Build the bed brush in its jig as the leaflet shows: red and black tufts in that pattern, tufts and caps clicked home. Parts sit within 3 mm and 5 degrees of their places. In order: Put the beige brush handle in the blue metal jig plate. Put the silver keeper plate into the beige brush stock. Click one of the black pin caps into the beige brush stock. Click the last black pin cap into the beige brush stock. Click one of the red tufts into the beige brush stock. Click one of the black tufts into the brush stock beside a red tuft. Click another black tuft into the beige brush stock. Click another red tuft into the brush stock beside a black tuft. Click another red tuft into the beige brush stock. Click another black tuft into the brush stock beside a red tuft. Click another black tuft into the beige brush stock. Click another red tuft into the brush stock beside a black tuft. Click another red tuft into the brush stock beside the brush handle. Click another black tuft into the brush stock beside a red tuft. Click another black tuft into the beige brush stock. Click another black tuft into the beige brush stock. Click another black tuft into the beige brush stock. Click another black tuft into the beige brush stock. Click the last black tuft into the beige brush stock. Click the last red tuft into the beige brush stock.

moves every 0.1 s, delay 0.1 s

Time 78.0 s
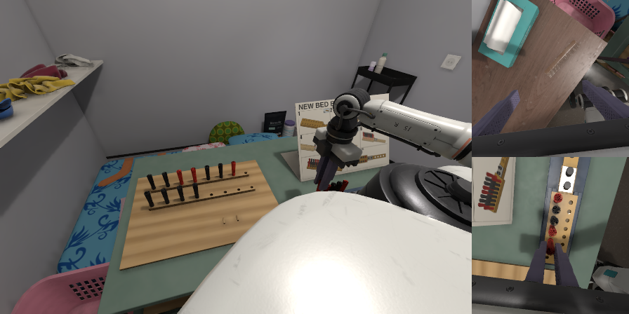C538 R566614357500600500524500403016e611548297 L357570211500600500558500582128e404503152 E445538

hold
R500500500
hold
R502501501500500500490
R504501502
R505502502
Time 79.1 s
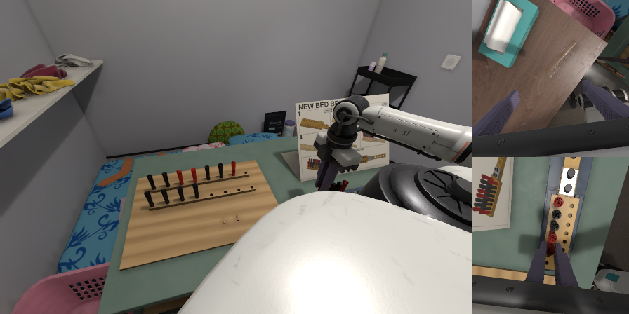C538 R568618357500600500524500403015e611548297 L357570211500600500558500581128e404503152 E445538

R500509500
R500509500
R500511500
hold
R500508500
R500503500e500506498
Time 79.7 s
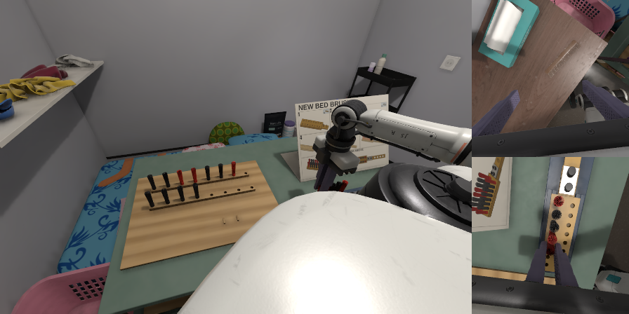C538 R568620358500600500524500403015e612548298 L357571211500600500558500581128e404503152 E445538

R500501500e501504497
hold
hold
hold
R500501500500500500519
hold
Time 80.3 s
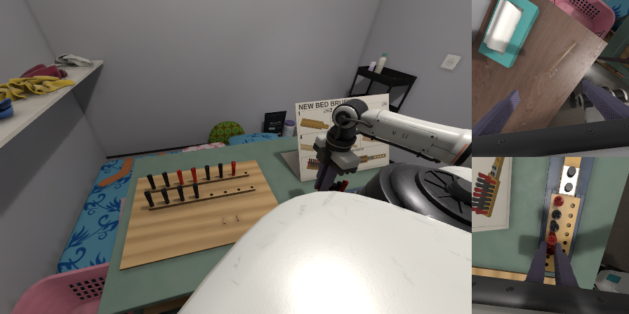C538 R568619357500600500524500403015e611549297 L357570211500600500558500582128e404503152 E445538

hold
hold
R500498500
R500490500
R499483500
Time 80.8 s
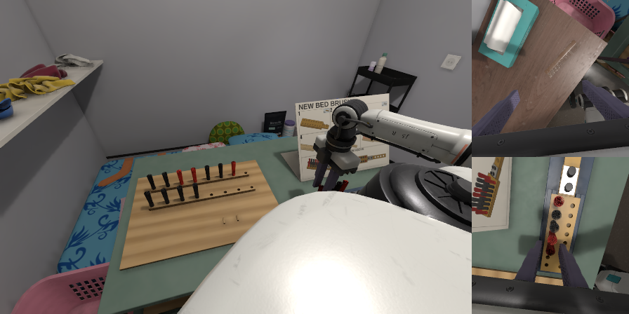C538 R568619357500600500524500403034e611549296 L357570211500600500558500582128e404503152 E445538

R495479501
R487480501e497499510
R469484501e493500521
R451489503e486497536
R441493504e480494545
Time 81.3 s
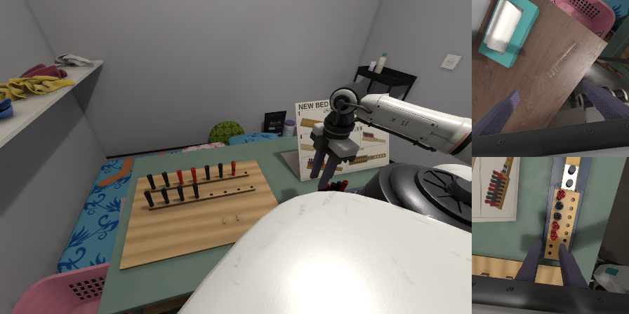C538 R560609358500600500524500403034e610547301 L357570211500600500558500582128e404503152 E445538

R438497503e472494549
R437499502e468492548
R436499503e462490547
R436501503
R435501504
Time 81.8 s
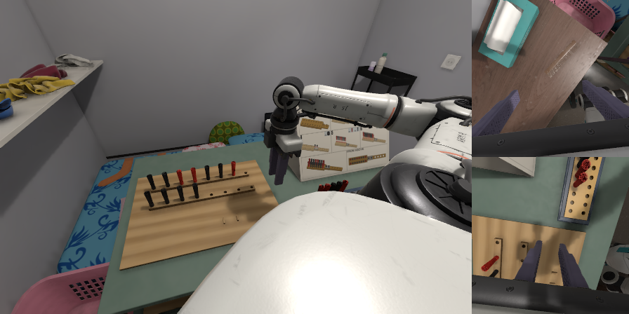C538 R527607360501600500524500403034e594543328 L357570211500600500558500581128e404503152 E445538

R436502503
R436502503
R436503503
R437504504
R441506504e446493513
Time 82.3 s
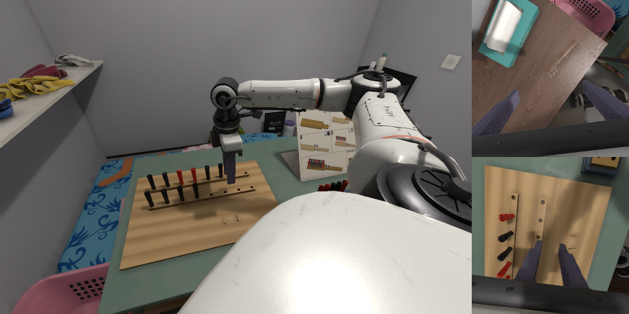C538 R491608362501600500524500403034e564538348 L357570211500600500558500582128e404503152 E445538

R448508503
R462510503
R476514502
R489518502
R497521501
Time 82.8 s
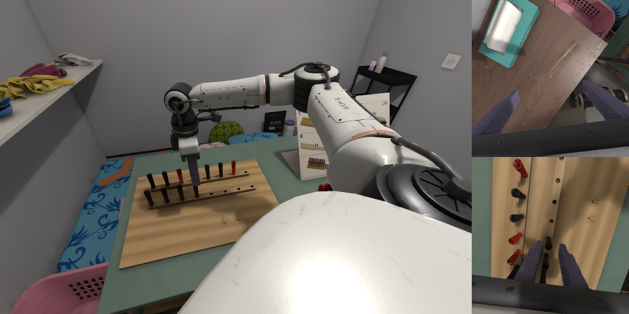C538 R466612363501600500524500403034e539535352 L357569211500600500558500582128e404502152 E445538

R501519501
R501515501
R500509500
hold
hold
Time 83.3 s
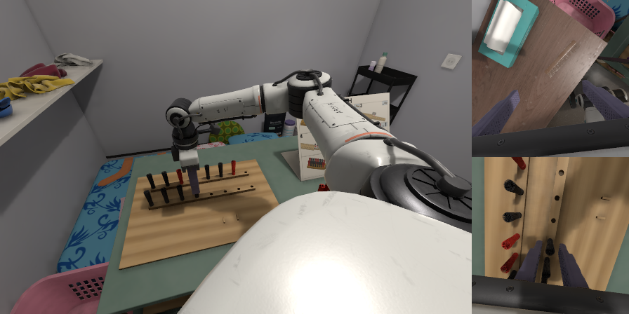C538 R466621363500600500524500403034e538539352 L357569211500600500558500581128e404503152 E445538

hold
hold
R500500500500500500478
hold
hold
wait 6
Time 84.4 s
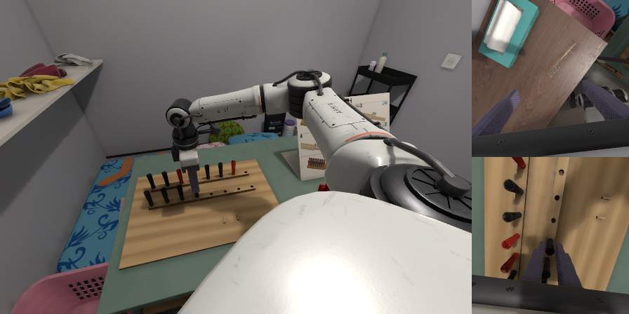C538 R466621363500600500524500403016e538539352 L357569211500600500558500582128e404503152 E445538

hold
R500498500
R500491500
R501483500
R508480500
R517481499
